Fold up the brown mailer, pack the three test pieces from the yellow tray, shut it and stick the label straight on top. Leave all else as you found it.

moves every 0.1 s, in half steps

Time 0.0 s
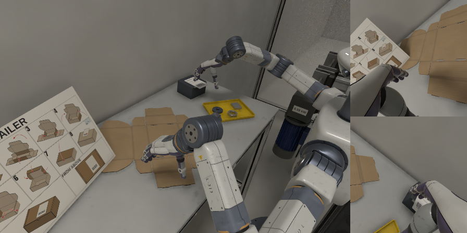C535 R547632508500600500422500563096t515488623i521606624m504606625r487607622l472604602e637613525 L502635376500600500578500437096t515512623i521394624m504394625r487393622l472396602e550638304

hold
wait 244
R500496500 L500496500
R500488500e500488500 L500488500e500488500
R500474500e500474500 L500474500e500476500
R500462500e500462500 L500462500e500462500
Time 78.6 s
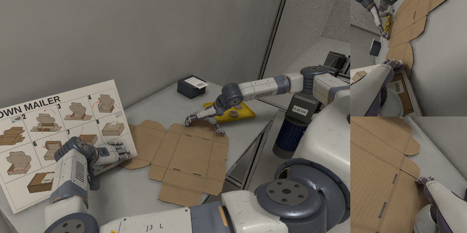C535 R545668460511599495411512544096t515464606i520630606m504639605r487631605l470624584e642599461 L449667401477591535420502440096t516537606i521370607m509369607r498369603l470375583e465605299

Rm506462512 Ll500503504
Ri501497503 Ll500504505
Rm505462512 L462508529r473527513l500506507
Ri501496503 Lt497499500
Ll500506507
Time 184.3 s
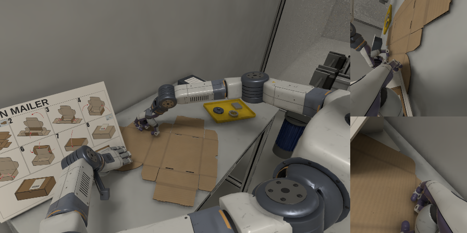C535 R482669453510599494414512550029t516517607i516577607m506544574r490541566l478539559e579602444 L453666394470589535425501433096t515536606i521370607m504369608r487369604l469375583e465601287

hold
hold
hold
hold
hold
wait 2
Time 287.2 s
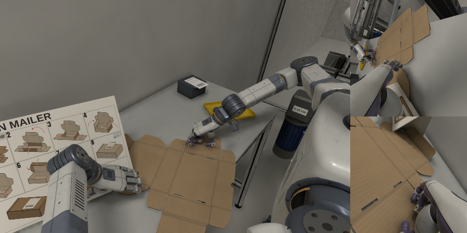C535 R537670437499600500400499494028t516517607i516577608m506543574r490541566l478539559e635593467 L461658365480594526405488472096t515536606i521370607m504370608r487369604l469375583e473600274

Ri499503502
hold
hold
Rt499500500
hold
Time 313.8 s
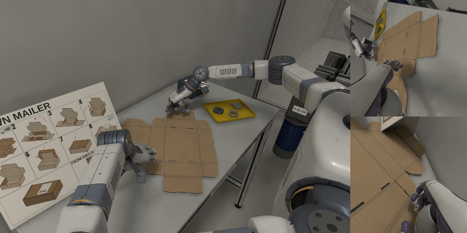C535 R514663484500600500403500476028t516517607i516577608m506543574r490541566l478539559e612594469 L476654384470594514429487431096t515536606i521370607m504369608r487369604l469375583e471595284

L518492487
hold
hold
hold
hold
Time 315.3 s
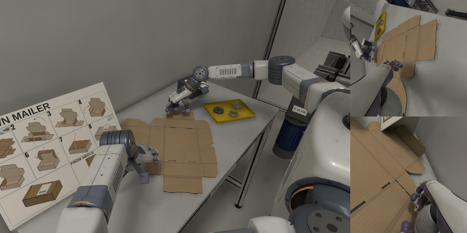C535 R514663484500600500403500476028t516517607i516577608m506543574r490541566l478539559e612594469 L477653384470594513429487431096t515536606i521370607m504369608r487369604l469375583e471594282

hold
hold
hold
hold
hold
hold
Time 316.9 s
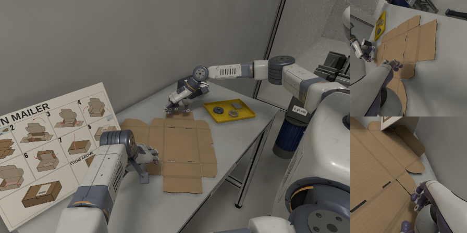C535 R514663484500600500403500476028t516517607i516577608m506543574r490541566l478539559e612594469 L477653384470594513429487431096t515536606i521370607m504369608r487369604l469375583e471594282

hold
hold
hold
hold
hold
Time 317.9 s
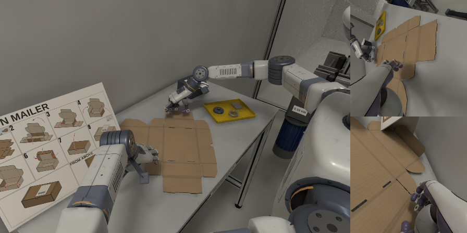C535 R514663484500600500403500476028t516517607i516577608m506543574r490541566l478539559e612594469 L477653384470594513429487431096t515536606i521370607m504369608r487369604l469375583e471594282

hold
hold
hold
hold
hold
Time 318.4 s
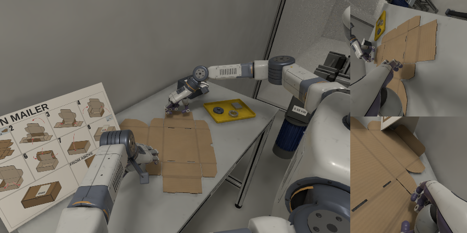C535 R514663484500600500403500476028t516517607i516577608m506543574r490541566l478539559e612594469 L477653384470594513429487431096t515536606i521370607m504369608r487369604l469375583e471594282

hold
hold
hold
hold
hold
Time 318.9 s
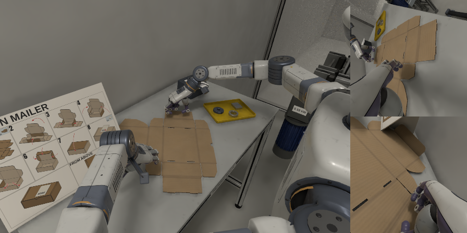C535 R514663484500600500403500476028t516517607i516577608m506543574r490541566l478539559e612594469 L477653384470594513429487431096t515536606i521370607m504369608r487369604l469375583e471594282

hold
hold
hold
hold
hold
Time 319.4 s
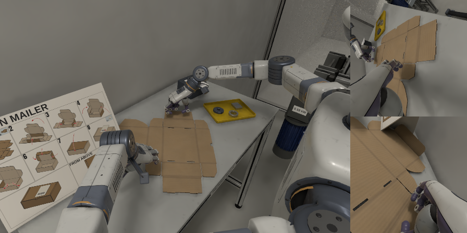C535 R514663484500600500403500476028t516517607i516577608m506543574r490541566l478539559e612594469 L477653384470594513429487431096t515536606i521370607m504369608r487369604l469375583e471594282

hold
hold
hold
hold
hold
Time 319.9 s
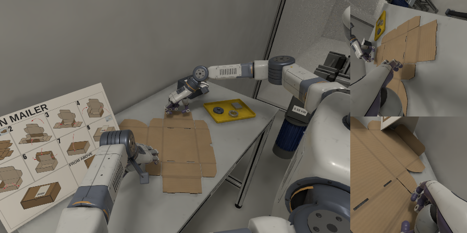C535 R514663484500600500403500476028t516517607i516577608m506543574r490541566l478539559e612594469 L477653384470594513429487431096t515536606i521370607m504369608r487369604l469375583e471594282

hold
hold
hold
hold
hold
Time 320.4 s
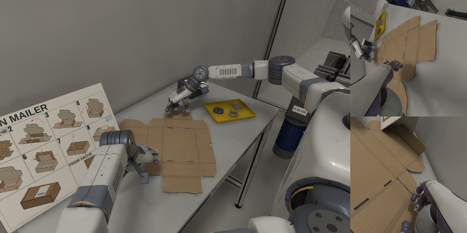C535 R514663484500600500403500476028t516517607i516577608m506543574r490541566l478539559e612594469 L477653384470594513429487431096t515536606i521370607m504369608r487369604l469375583e471594282

hold
hold
hold
hold
hold
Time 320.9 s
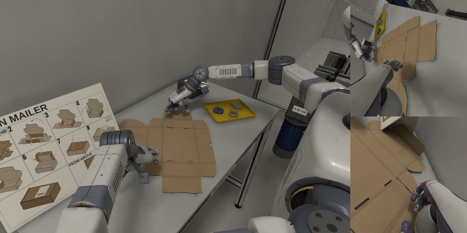C535 R514663484500600500403500476028t516517607i516577608m506543574r490541566l478539559e612594469 L477653384470594513429487431096t515536606i521370607m504369608r487369604l469375583e471594282

hold
hold
hold
hold
hold
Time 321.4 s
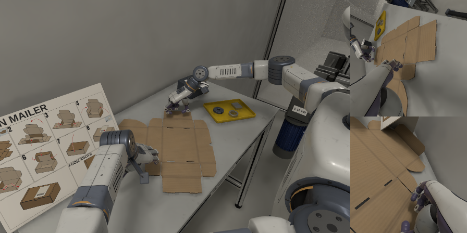C535 R514663484500600500403500476028t516517607i516577608m506543574r490541566l478539559e612594469 L477653384470594513429487431096t515536606i521370607m504369608r487369604l469375583e471594282

hold
hold
hold
hold
hold
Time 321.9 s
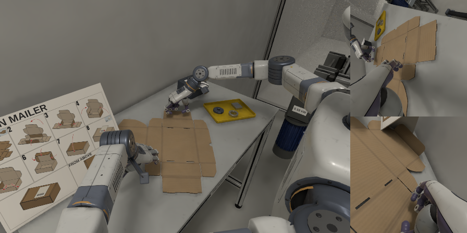C535 R514663484500600500403500476028t516517607i516577608m506543574r490541566l478539559e612594469 L477653384470594513429487431096t515536606i521370607m504369608r487369604l469375583e471594282

hold
hold
hold
hold
hold
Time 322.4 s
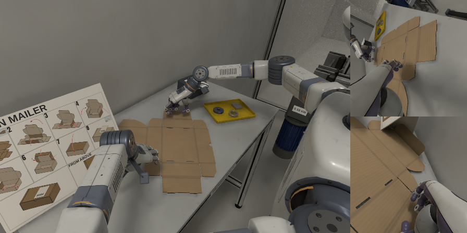C535 R514663484500600500403500476028t516517607i516577608m506543574r490541566l478539559e612594469 L477653384470594513429487431096t515536606i521370607m504369608r487369604l469375583e471594282

hold
hold
hold
hold
hold
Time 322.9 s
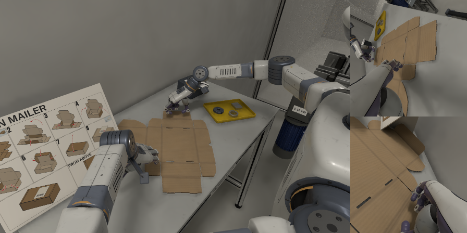C535 R514663484500600500403500476028t516517607i516577608m506543574r490541566l478539559e612594469 L477653384470594513429487431096t515536606i521370607m504369608r487369604l469375583e471594282

hold
hold
hold
hold
hold
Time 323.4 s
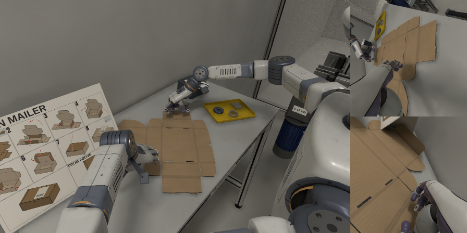C535 R514663484500600500403500476028t516517607i516577608m506543574r490541566l478539559e612594469 L477653384470594513429487431096t515536606i521370607m504369608r487369604l469375583e471594282

hold
hold
hold
hold
hold
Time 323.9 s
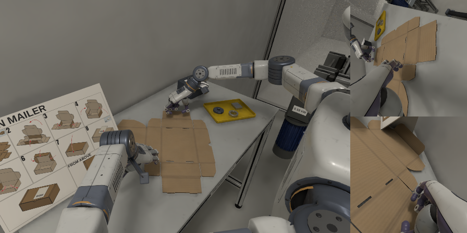C535 R514663484500600500403500476028t516517607i516577608m506543574r490541566l478539559e612594469 L477653384470594513429487431096t515536606i521370607m504369608r487369604l469375583e471594282

hold
hold
hold
hold
hold
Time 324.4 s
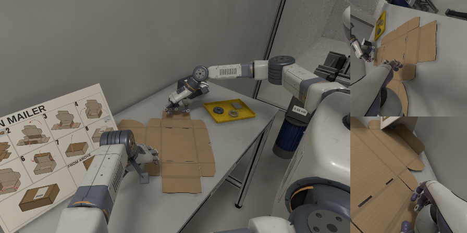C535 R514663484500600500403500476028t516517607i516577608m506543574r490541566l478539559e612594469 L477653384470594513429487431096t515536606i521370607m504369608r487369604l469375583e471594282

hold
hold
hold
hold
hold
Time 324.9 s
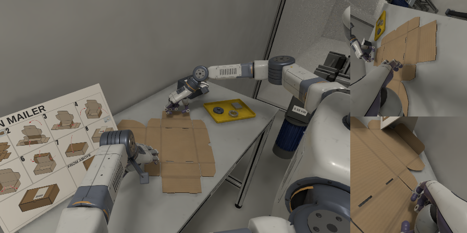C535 R514663484500600500403500476028t516517607i516577608m506543574r490541566l478539559e612594469 L477653384470594513429487431096t515536606i521370607m504369608r487369604l469375583e471594282

hold
hold
hold
hold
hold
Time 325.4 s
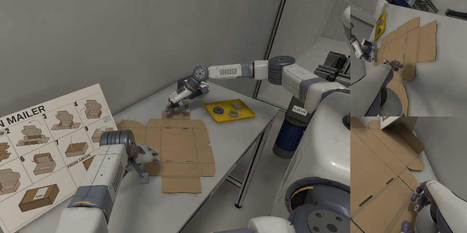C535 R514663484500600500403500476028t516517607i516577608m506543574r490541566l478539559e612594469 L477653384470594513429487431096t515536606i521370607m504369608r487369604l469375583e471594282

hold
hold
hold
hold
hold
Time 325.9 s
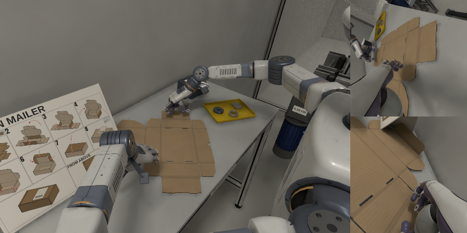C535 R514663484500600500403500476028t516517607i516577608m506543574r490541566l478539559e612594469 L477653384470594513429487431096t515536606i521370607m504369608r487369604l469375583e471594282

hold
hold
hold
hold
hold
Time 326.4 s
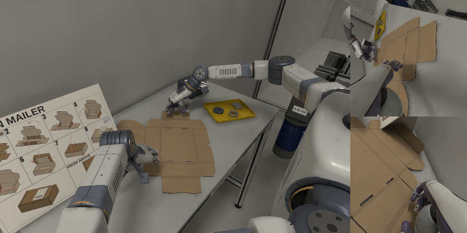C535 R514663484500600500403500476028t516517607i516577608m506543574r490541566l478539559e612594469 L477653384470594513429487431096t515536606i521370607m504369608r487369604l469375583e471594282

hold
hold
hold
hold
hold
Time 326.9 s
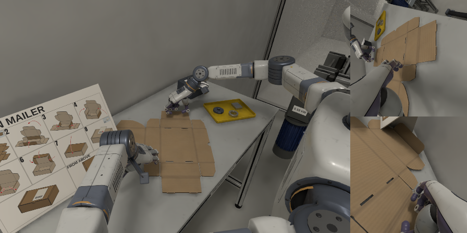C535 R514663484500600500403500476028t516517607i516577608m506543574r490541566l478539559e612594469 L477653384470594513429487431096t515536606i521370607m504369608r487369604l469375583e471594282

hold
hold
hold
hold
hold
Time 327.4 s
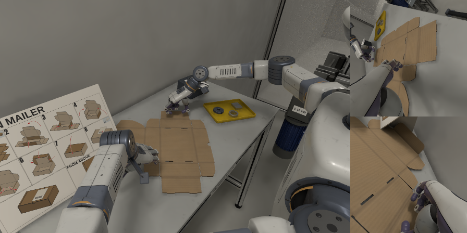C535 R514663484500600500403500476028t516517607i516577608m506543574r490541566l478539559e612594469 L477653384470594513429487431096t515536606i521370607m504369608r487369604l469375583e471594282

hold
hold
hold
hold
hold
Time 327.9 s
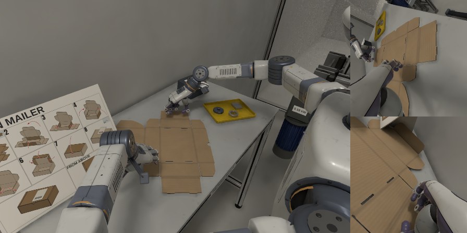C535 R514663484500600500403500476028t516517607i516577608m506543574r490541566l478539559e612594469 L477653384470594513429487431096t515536606i521370607m504369608r487369604l469375583e471594282

hold
hold
hold
hold
hold
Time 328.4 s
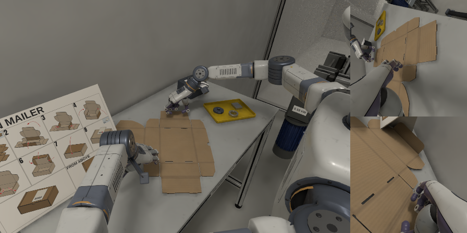C535 R514663484500600500403500476028t516517607i516577608m506543574r490541566l478539559e612594469 L477653384470594513429487431096t515536606i521370607m504369608r487369604l469375583e471594282

hold
hold
hold
hold
hold
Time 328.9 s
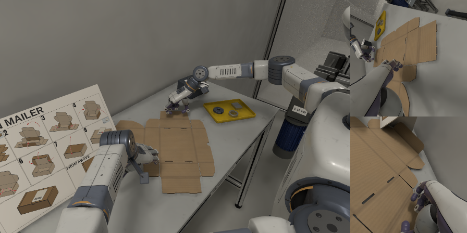C535 R514663484500600500403500476028t516517607i516577608m506543574r490541566l478539559e612594469 L477653384470594513429487431096t515536606i521370607m504369608r487369604l469375583e471594282

hold
hold
hold
hold
hold
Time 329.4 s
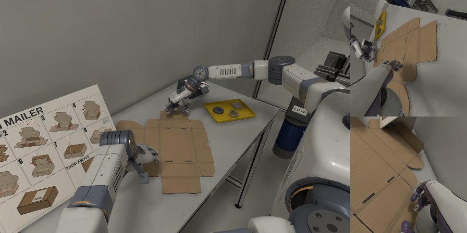C535 R514663484500600500403500476028t516517607i516577608m506543574r490541566l478539559e612594469 L477653384470594513429487431096t515536606i521370607m504369608r487369604l469375583e471594282

hold
hold
hold
hold
hold
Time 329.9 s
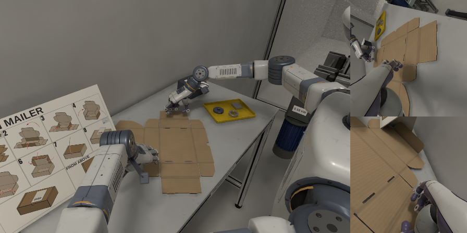C535 R514663484500600500403500476028t516517607i516577608m506543574r490541566l478539559e612594469 L477653384470594513429487431096t515536606i521370607m504369608r487369604l469375583e471594282

hold
hold
hold
hold
hold
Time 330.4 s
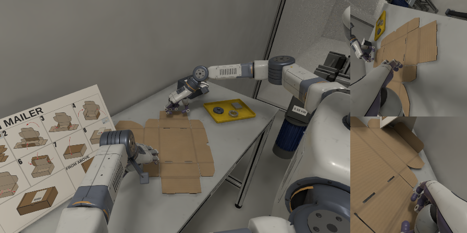C535 R514663484500600500403500476028t516517607i516577608m506543574r490541566l478539559e612594469 L477653384470594513429487431096t515536606i521370607m504369608r487369604l469375583e471594282

hold
hold
hold
hold
hold
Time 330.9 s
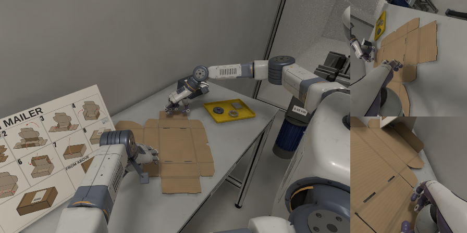C535 R514663484500600500403500476028t516517607i516577608m506543574r490541566l478539559e612594469 L477653384470594513429487431096t515536606i521370607m504369608r487369604l469375583e471594282

hold
hold
hold
hold
hold
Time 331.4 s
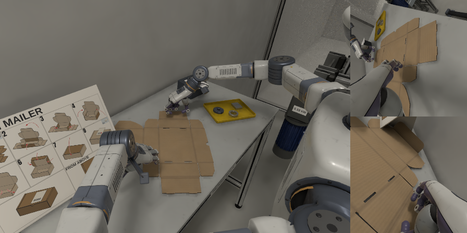C535 R514663484500600500403500476028t516517607i516577608m506543574r490541566l478539559e612594469 L477653384470594513429487431096t515536606i521370607m504369608r487369604l469375583e471594282

hold
hold
hold
hold
hold
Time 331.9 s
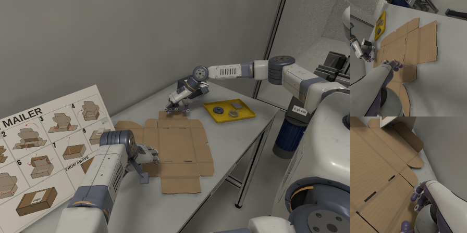C535 R514663484500600500403500476028t516517607i516577608m506543574r490541566l478539559e612594469 L477653384470594513429487431096t515536606i521370607m504369608r487369604l469375583e471594282

hold
hold
hold
hold
hold
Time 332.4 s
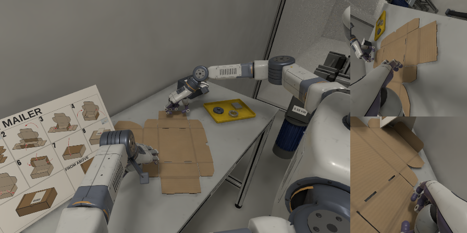C535 R514663484500600500403500476028t516517607i516577608m506543574r490541566l478539559e612594469 L477653384470594513429487431096t515536606i521370607m504369608r487369604l469375583e471594282

hold
hold
hold
hold
hold
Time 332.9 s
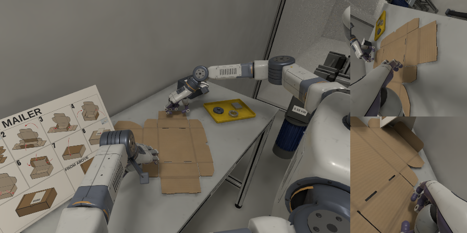C535 R514663484500600500403500476028t516517607i516577608m506543574r490541566l478539559e612594469 L477653384470594513429487431096t515536606i521370607m504369608r487369604l469375583e471594282

hold
hold
hold
hold
hold
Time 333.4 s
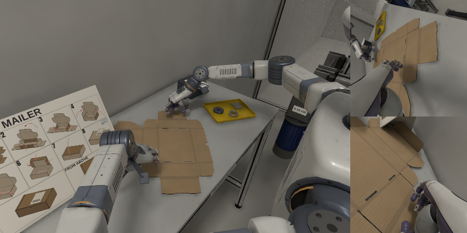C535 R514663484500600500403500476028t516517607i516577608m506543574r490541566l478539559e612594469 L477653384470594513429487431096t515536606i521370607m504369608r487369604l469375583e471594282

hold
hold
hold
hold
hold
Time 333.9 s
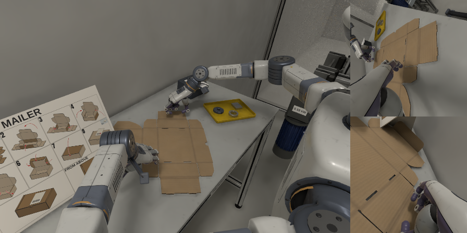C535 R514663484500600500403500476028t516517607i516577608m506543574r490541566l478539559e612594469 L477653384470594513429487431096t515536606i521370607m504369608r487369604l469375583e471594282

hold
hold
hold
hold
hold
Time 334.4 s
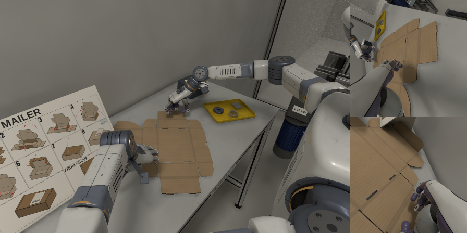C535 R514663484500600500403500476028t516517607i516577608m506543574r490541566l478539559e612594469 L477653384470594513429487431096t515536606i521370607m504369608r487369604l469375583e471594282

hold
hold
hold
hold
hold
hold
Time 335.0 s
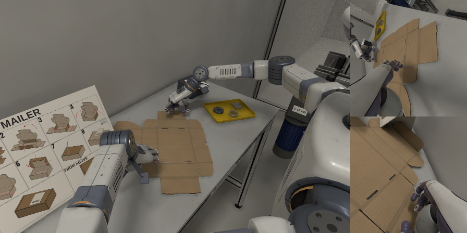C535 R514663484500600500403500476028t516517607i516577608m506543574r490541566l478539559e612594469 L477653384470594513429487431096t515536606i521370607m504369608r487369604l469375583e471594282

hold
hold
hold
hold
hold
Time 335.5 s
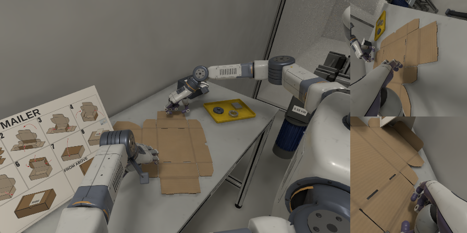C535 R514663484500600500403500476028t516517607i516577608m506543574r490541566l478539559e612594469 L477653384470594513429487431096t515536606i521370607m504369608r487369604l469375583e471594282

hold
hold
hold
hold
hold
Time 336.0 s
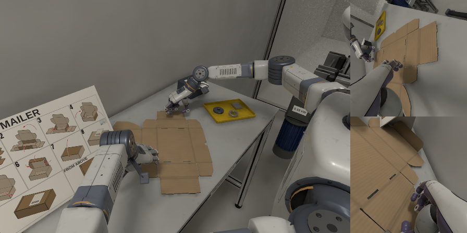C535 R514663484500600500403500476028t516517607i516577608m506543574r490541566l478539559e612594469 L477653384470594513429487431096t515536606i521370607m504369608r487369604l469375583e471594282

hold
hold
hold
hold
hold
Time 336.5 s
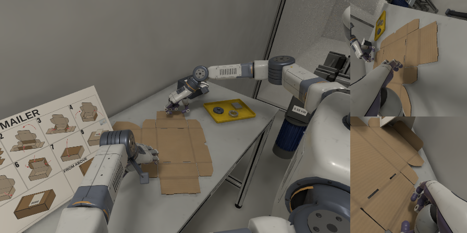C535 R514663484500600500403500476028t516517607i516577608m506543574r490541566l478539559e612594469 L477653384470594513429487431096t515536606i521370607m504369608r487369604l469375583e471594282

hold
hold
hold
hold
hold
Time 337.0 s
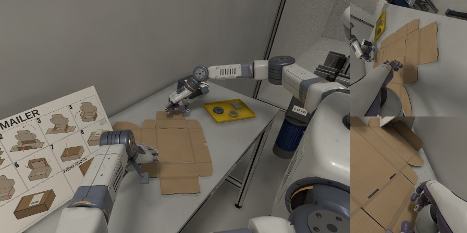C535 R514663484500600500403500476028t516517607i516577608m506543574r490541566l478539559e612594469 L477653384470594513429487431096t515536606i521370607m504369608r487369604l469375583e471594282

hold
hold
hold
hold
hold
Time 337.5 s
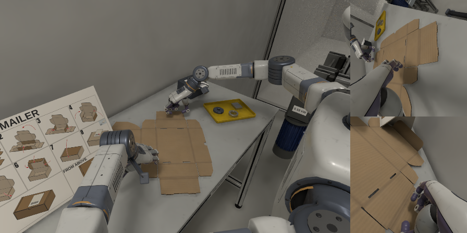C535 R514663484500600500403500476028t516517607i516577608m506543574r490541566l478539559e612594469 L477653384470594513429487431096t515536606i521370607m504369608r487369604l469375583e471594282

hold
R483508478500510500500 L480518510500498500500
R469516456500518500500 L460536517502496499500
R464522449500520500500e477488500 L451546522502496499500
R473524460502518499500 L456544518500496500500
